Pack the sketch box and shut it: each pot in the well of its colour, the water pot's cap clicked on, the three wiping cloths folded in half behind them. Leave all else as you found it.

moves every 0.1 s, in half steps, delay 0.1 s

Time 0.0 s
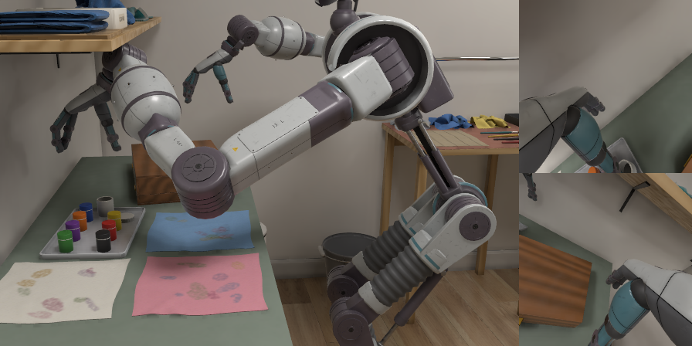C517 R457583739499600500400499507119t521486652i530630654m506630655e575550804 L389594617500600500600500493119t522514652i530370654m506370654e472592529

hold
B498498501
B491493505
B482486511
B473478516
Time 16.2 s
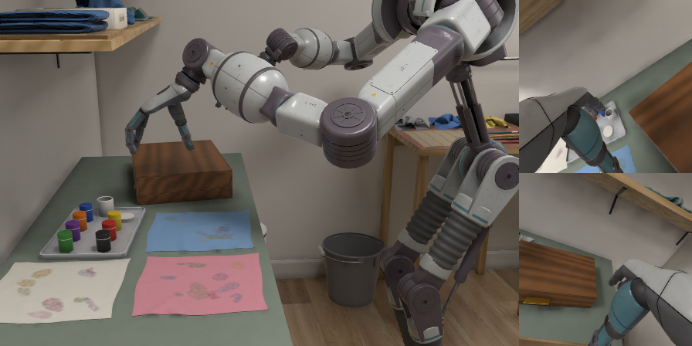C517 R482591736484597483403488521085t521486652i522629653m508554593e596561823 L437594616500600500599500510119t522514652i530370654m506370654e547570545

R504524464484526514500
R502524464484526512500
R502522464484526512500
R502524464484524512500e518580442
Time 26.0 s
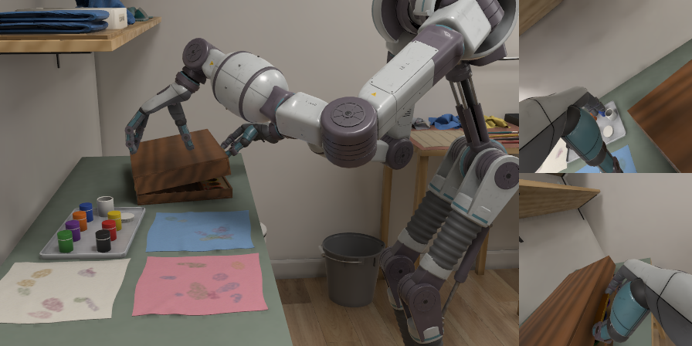C517 R473617694419555481477500597042t521514653i522598655m508555579e614628736 L437594616500600500599500510119t522514652i530370654m506370654e547570545

R490462498e469496517
R486456498499500504500e466498509
R485450495499500504500e460494512
R483448495499500506500e456494509
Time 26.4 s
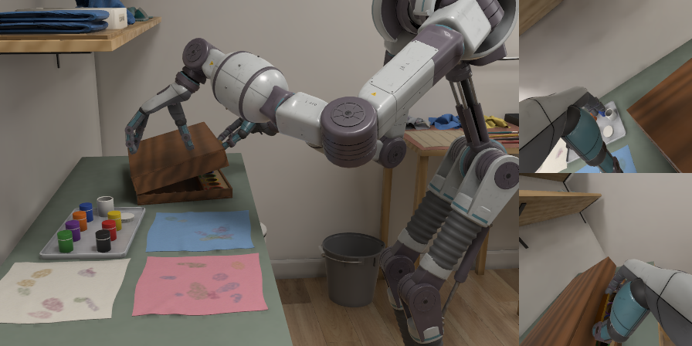C517 R471609693417553480477500597042t521514653i522598655m508555579e607627739 L437594616500600500599500510119t522514652i530370654m506370654e547570545

R479448494e460496499
R479450494499498504500e463500490
R477450494499498504500e462498488
R475452494499500506500e462498486
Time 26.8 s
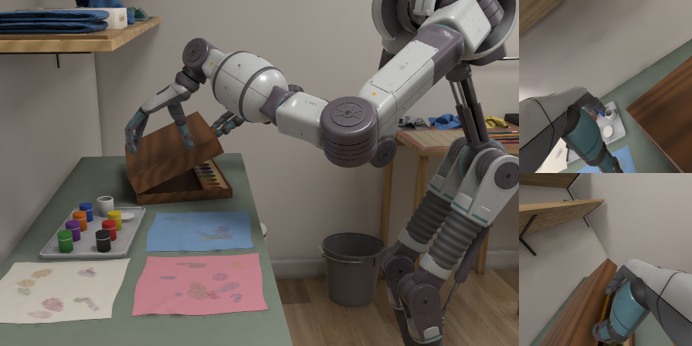C517 R466598692416551480477500597042t521514653i522598655m508555579e598627737 L437594616500600500599500510119t522514652i530370654m506370654e547570545

R473452493499500506500e460494485
R471454493499500506500e458494485
R469456493t503527496i503473495e455492489
R467458492499500504500e447488501
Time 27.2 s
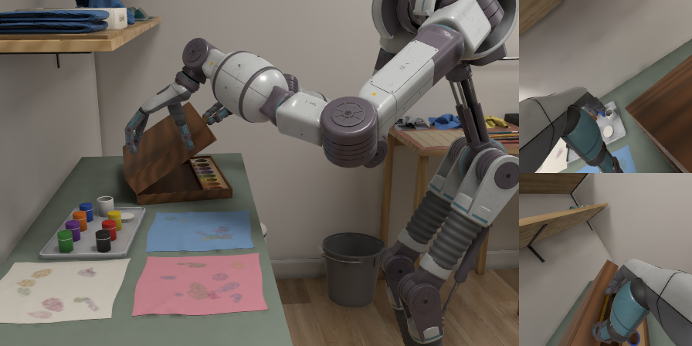C517 R460589691415548480477500597042t521514653i522598655m508555579e590626734 L437594616500600500599500510119t522514652i530370654m506370654e547570545

R465458492499498506500e442484507
R465462492e441482515
R463464492499500504500e444482505
R459462491499500506500e448482494
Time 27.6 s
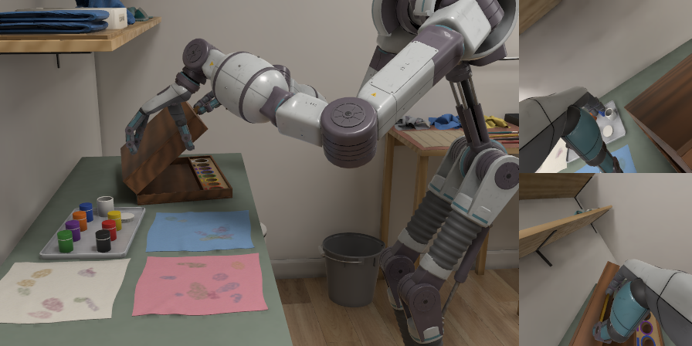C517 R453581689413545479477500597042t522514653i521598654m508555579e578622735 L437594616500600500599500510119t522514652i530370654m506370654e547570545

R459466489499500506500e458486485
R459468489e458486483
R457470489499500504500e458486483
R457474491499500504500e460484487
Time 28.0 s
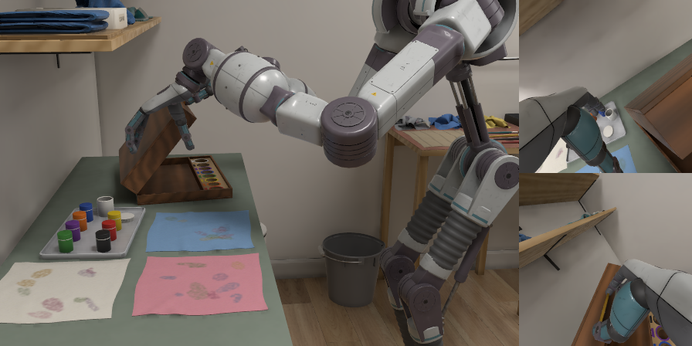C517 R444574687412542479477500597042t522514653i521598654m508555579e569619732 L437594616500600500599500510119t522514652i530370654m506370654e547570545

R463478492499500504500e459482503
R469484493499500504500e466482509
R479490494e479488505
R486494498
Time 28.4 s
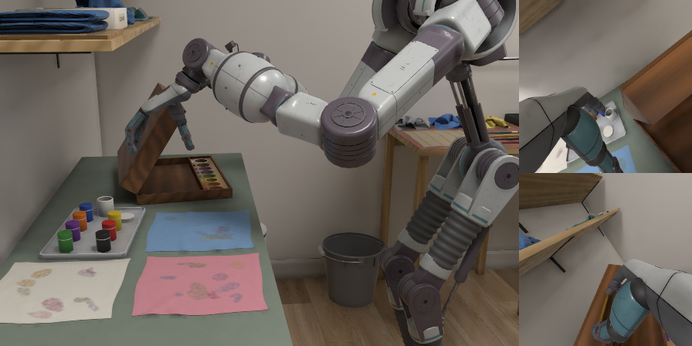C517 R438570685411540479477499597042t522514653i521598654m508555579e562616732 L437594616500600500599500510119t522514652i530370654m506370654e547570545

hold
hold
hold
R494500499
R490498498498500502500
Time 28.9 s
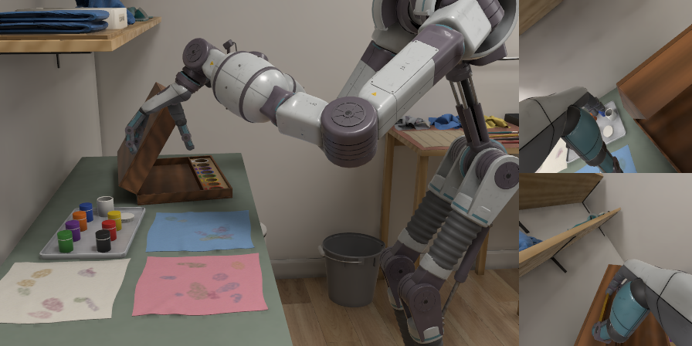C517 R437569685411540479477499597042t522514653i521598654m508555579e561615732 L437594616500600500599500510119t522514652i530370654m506370654e547570545

R481494495
R473492493500500502500
R463488490499500504500e471486493
R455488489e458476507
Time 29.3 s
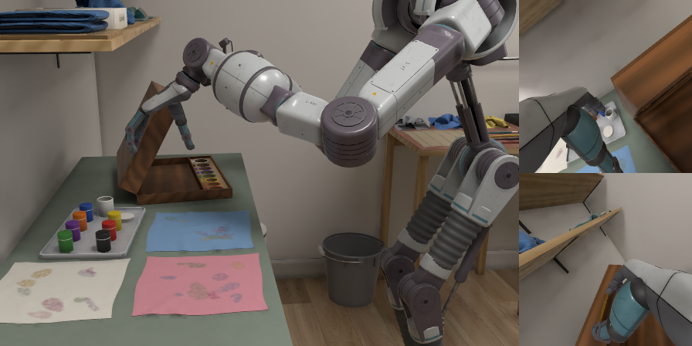C517 R432567684410538479477500597042t523514653i521598654m508555579e558614730 L437594616500600500599500510119t522514652i530370654m506370654e547570545

R449488488497500504500e448466520
R447488487497500504500t500527496e452468510
R447490487497498504500e462476496
R447492487499498504500e468482485
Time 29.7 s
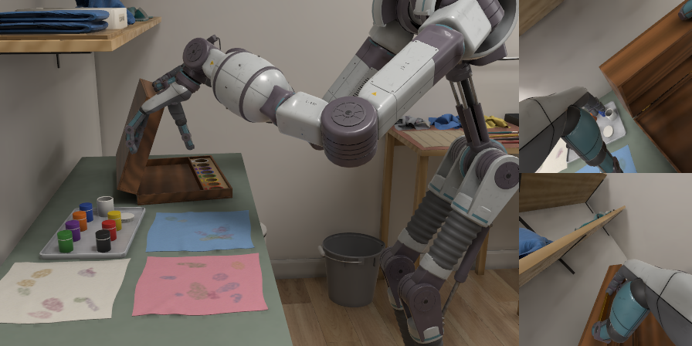C517 R422564681409536478477500597042t523514653i521598654m508555579e548608732 L437594616500600500599500510119t522514652i530370654m506370654e547570545

R447494487499500504500e470482483
R445496487499500504500e470480483
R447500487e464472498
R449502488499498504500e459466514
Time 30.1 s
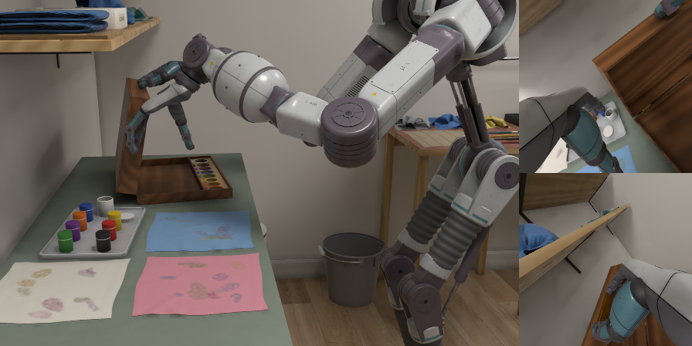C517 R412562679408533478477500597042t523514653i521598654m508555579e542603729 L437594616500600500599500510119t522514652i530370654m506370654e547570545

R457504491e467472513
R465504492498500502500e478482498
R477504494498500502500t498528496e489490494
R485504495
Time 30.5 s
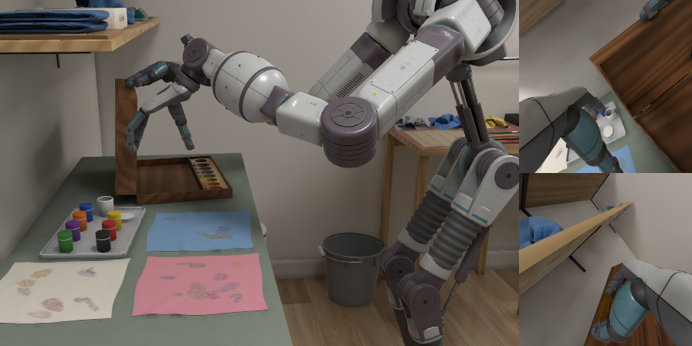C517 R405562677407531478477500597042t523514653i521598654m508555579e537599729 L437594616500600500599500510119t522514652i530370654m506370654e547570545

R492504499
hold
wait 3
R498506500
R494506499
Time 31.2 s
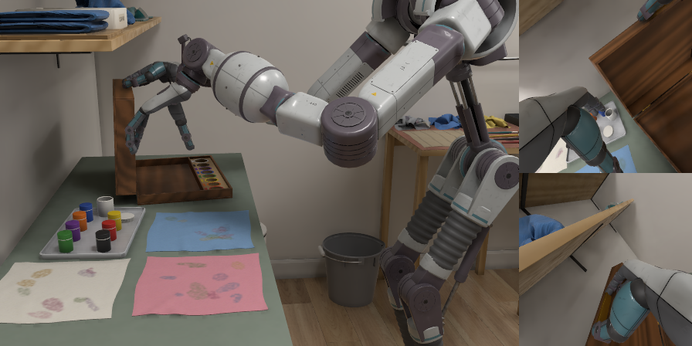C517 R404562677407531478477500597042t523514653i521598654m508555579e536598729 L437594616500600500599500510119t522514652i530370654m506370654e547570545

R492506499
R490506498
R488508498
R487508496
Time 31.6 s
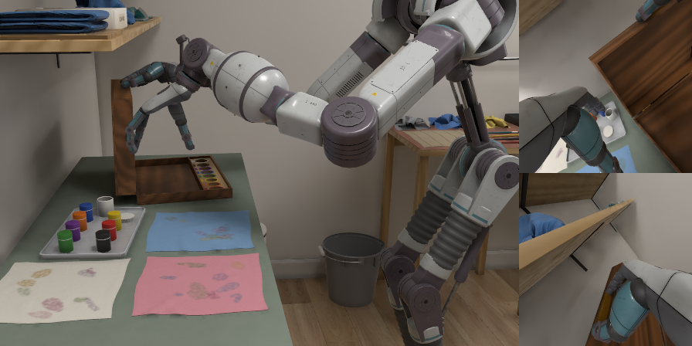C517 R402562676407530478477500597042t523514653i521598654m508555579e535598728 L437594616500600500599500510119t522514652i530370654m506370654e547570545

R488508496
R504502503
hold
hold
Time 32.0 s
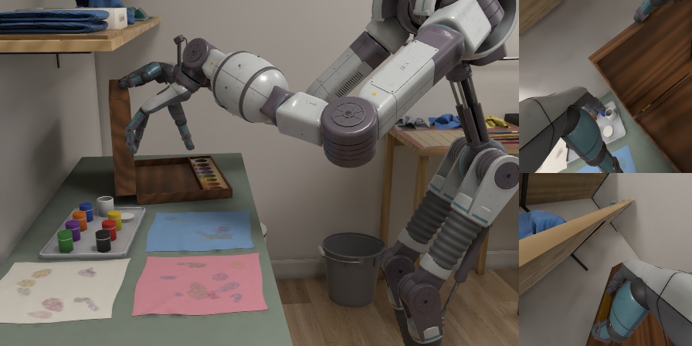C517 R402562676407531478477501597042t523514653i521598654m508555579e535598728 L437594616500600500599500510119t522514652i530370654m506370654e547570545

hold
R500504500
hold
R500506500t498527496i504473495
hold
R498506500
R494506499
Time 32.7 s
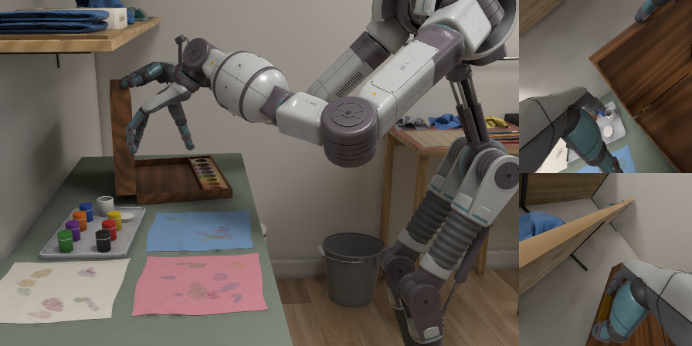C517 R402562676407530478477501597042t522514653i522598655m508555579e535598728 L437594616500600500599500510119t522514652i530370654m506370654e547570545

R490506498
R488506498
R488506498
R488506496
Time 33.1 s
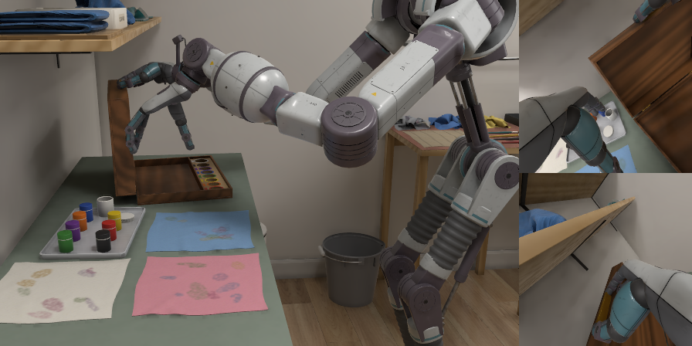C517 R399562676407531478477501597042t522514653i522598655m508555579e534597726 L437594616500600500599500510119t522514652i530370654m506370654e547570545

R488506496502498498500
R488506498
R488506498502500500500
R488506496
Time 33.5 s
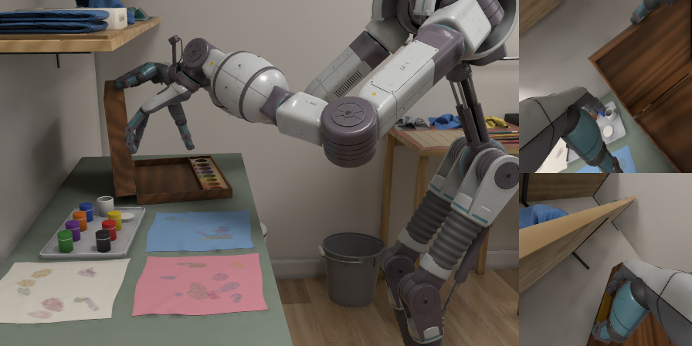C517 R397562675408531478477500597042t522514653i522598654m508555579e533596725 L437594616500600500599500510119t522514652i530370654m506370654e547570545

R488506496
R488506496
R488506498
R488506498e493492503
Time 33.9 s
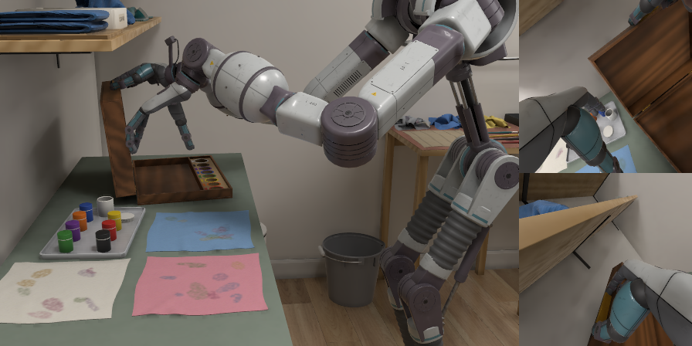C517 R395563674407531478477500597042t522514653i522598654m508555579e532595724 L437594616500600500599500510119t522514652i530370654m506370654e547570545

R488506496
R488506498
R490506498
R490506498
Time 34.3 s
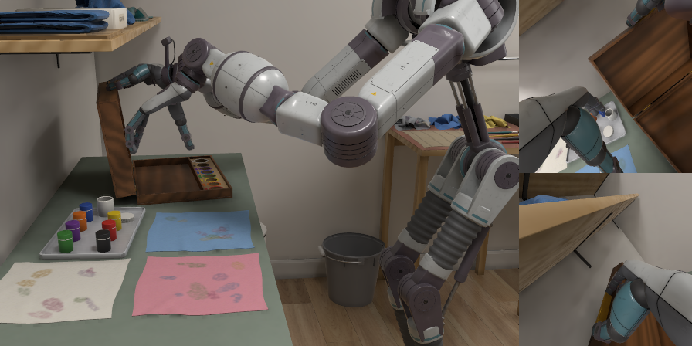C517 R392563674407531478477500597042t522514653i522598654m508555579e531594723 L437594616500600500599500510119t522514652i530370654m506370654e547570545

R490506498
R488508498
R488508498
R488508498
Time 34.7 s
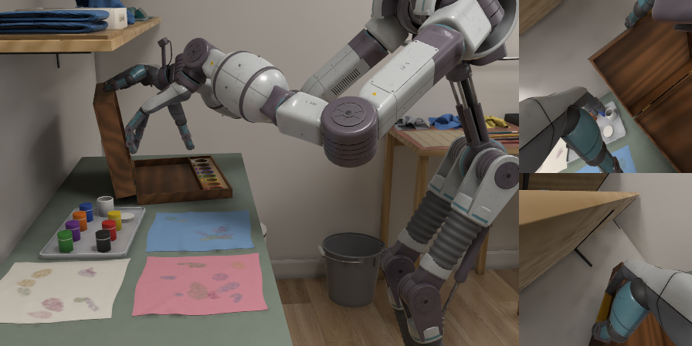C517 R390564673407531478477500597042t522514653i522598655m508555579e530593722 L437594616500600500599500510119t522514652i530370654m506370654e547570545

R504500501
hold
hold
R502502500
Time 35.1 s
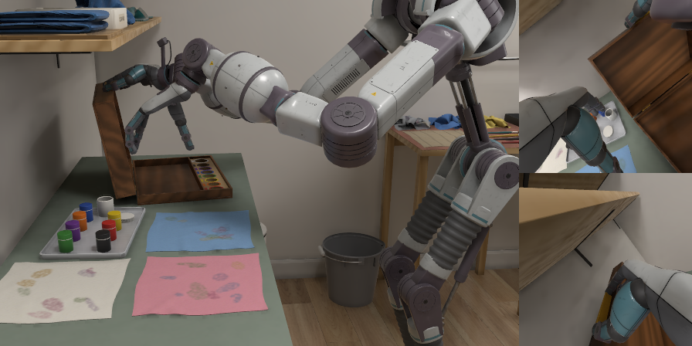C517 R390564673407531478477500597042t522514653i522598654m508555579e530593722 L437594616500600500599500510119t522514652i530370654m506370654e547570545

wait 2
R502504500
R500504500
R498504500
R496506499
R494506499
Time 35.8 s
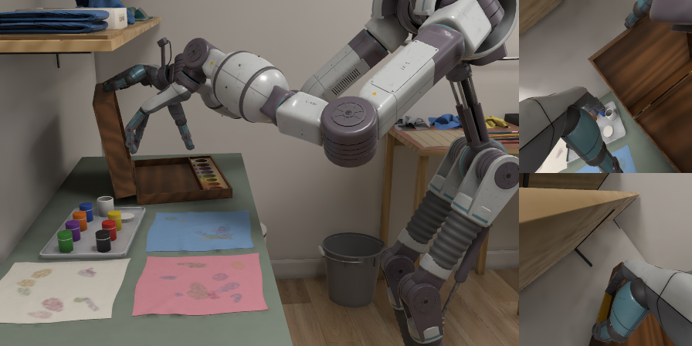C517 R390564673407531478477500597042t522514653i522598654m508555579e530593722 L437594616500600500599500510119t522514652i530370654m506370654e547570545

R490506498
R490506498
R490506496
R502502500
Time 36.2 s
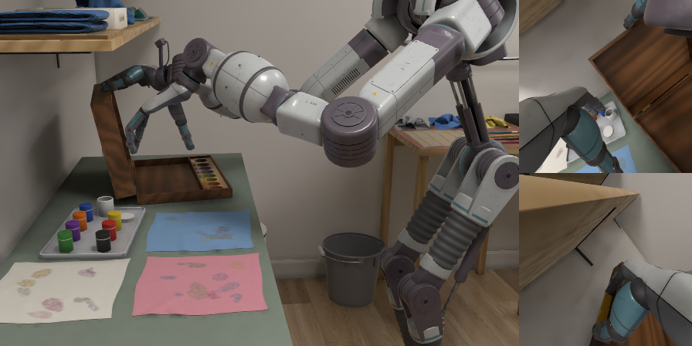C517 R388564673407531478477500597042t522514653i522598654m508555579e529592721 L437594616500600500599500510119t522514652i530370654m506370654e547570545

hold
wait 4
R500500500
hold
hold
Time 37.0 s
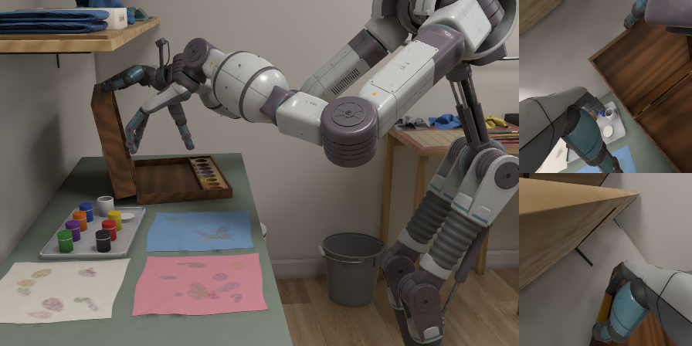C517 R389564673408531478477500597042t522514653i522598654m508555579e529593721 L437594616500600500599500510119t522514652i530370654m506370654e547570545

hold
R500500500
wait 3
R500500500500500500500t499519498i502481498
Rt500506500i501494500
Rt500499500i500501500
hold
hold
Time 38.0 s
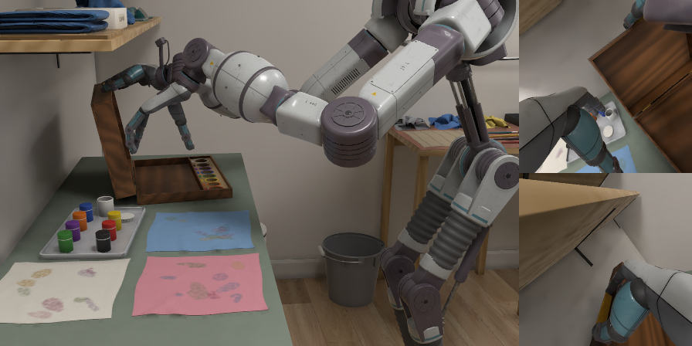C517 R389564673407531478477500597046t521512653i521600655m508555579e529593721 L437594616500600500599500510119t522514652i530370654m506370654e547570545

Rt500499500i500501500
Rt500497500i500503500
Rt500494500i500508500m500499505
Rt500492500i500510500m500500507
Rt500491500i500511500m500500507
Rt500495500m500500508
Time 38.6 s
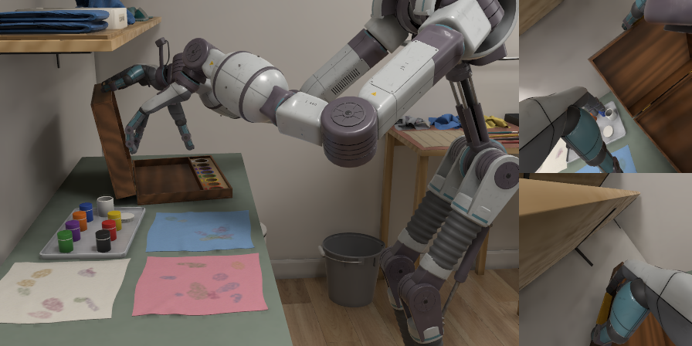C517 R389564673408531478477500597057t521505653i521609655m508555584e529593721 L437594616500600500599500510119t522514652i530370654m506370654e547570545

Ri500503500m500500507
Rm500500505
hold
hold
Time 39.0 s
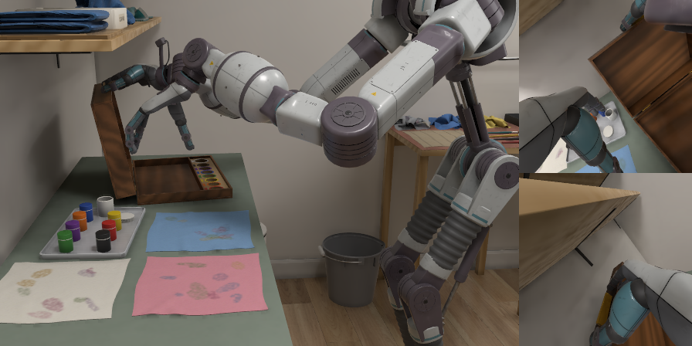C517 R389564673408531478477500597063t521501653i521614655m508555593e529593721 L437594616500600500599500510119t522514652i530370654m506370654e547570545

Rm500500501
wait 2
R508504501
R517506505
R535504508502500498500 L498500498
R549500512e523520530 L497500495
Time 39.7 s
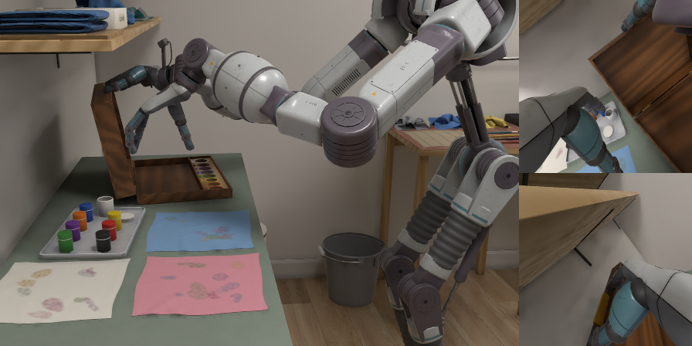C517 R392564674408531478477500597063t523501653i522614655m508555593e532595722 L437594616500600500599500510119t522514652i530370654m506370654e547570545

R568500517t498501500e528522549 L497500493
R581502524500500500500e538528555 L497500493
R589500527e546532552 L495500493
R588502531500498500500e550532551 L492500489t500499500
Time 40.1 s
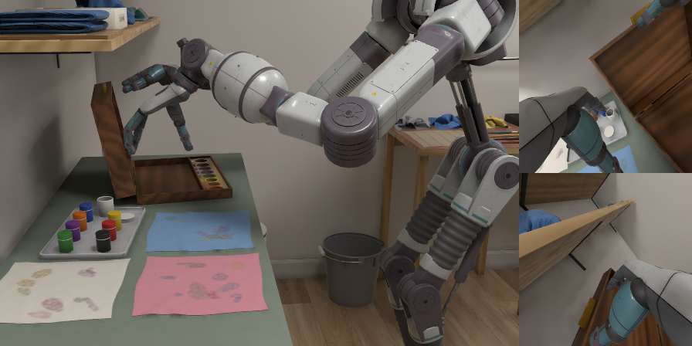C517 R408564678408531478477499597062t521502653i521614655m508555593e539600732 L436594615500600500599500510119t522514652i530370654m506370654e547569544

R583504538502496498500e551528559 L490502486i500501500m500501500
R574508543507492495500e549522569 L488504486m500502500
R565510547513486492500e545510582 L488504488t500499501i500502501m500503500
R557510550518480489500e543498594 L490504488500502500500t500497501i500503501m500501500
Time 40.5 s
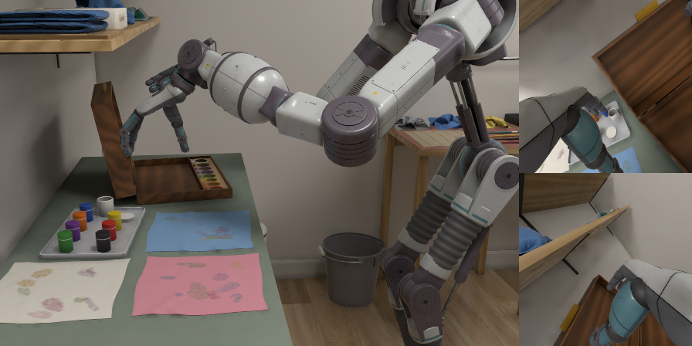C517 R423566686410535475471495596062t521502653i521614655m508555593e549605746 L434595612500600501599500510119t522513652i530372654m506372654e547569544

R552510553518478487500e542486604 L490504488t500496501
R552512555521476485500 L490504488t500491502i500505501m500501500
R551516557521476485500 L488506486t500498500i500501500
R549516559520476487500 L488506486500502500500t500497500i500503500m500505500
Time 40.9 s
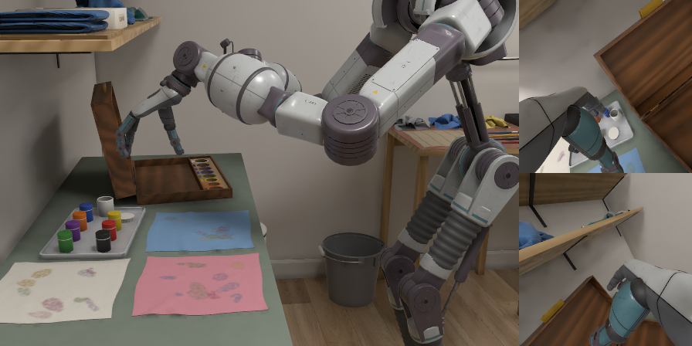C517 R434568697418547467456486589062t521502653i521614655m508555593e558601767 L431596609500600501600500509111t522506654i530377655m506373654e547568543

R549516561520478487500e548456613 L486504486i500502500m500505500
R549516561521478485500 L486504486i500504500m500505500
R546514562519476485500 L486506484500502500500m500505500
R547516560519476485500 L486506484i500503499m500505500
